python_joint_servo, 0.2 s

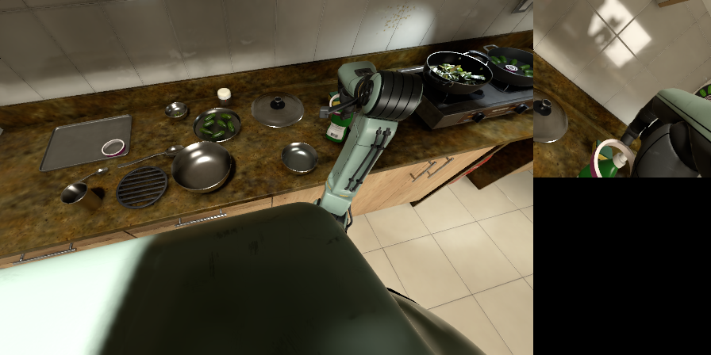R joints -53 38 131 15 -111 -14, 373 494 1143, 24 33 -91, 20 91 37, 38, tips 19 16 149, 19 94 150, 8 53 80, -13 50 71. Torso joints 560. Base. Head 76 58. Camera 46 67 1526, 13 51 -85, 97 -24 0
arm.servo_j([-0.917, 0.671, 2.294, 0.262, -1.930, -0.236])
arm.gripper.move(0.038)
arm.move_thumb(0.019, 0.016, 0.149)
arm.move_index(0.019, 0.094, 0.150)
arm.move_middle(0.008, 0.053, 0.080)
arm.move_ring(-0.013, 0.050, 0.071)
torso.move(0.560)
base.move(0.000, 0.000, 0.000)
head.move(1.328, 1.012)

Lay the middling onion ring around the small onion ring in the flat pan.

arm.gripper.move(0.024)
arm.move_thumb(0.020, 0.020, 0.149)
arm.move_index(0.020, 0.089, 0.149)
base.move(0.058, 0.000, 0.011)
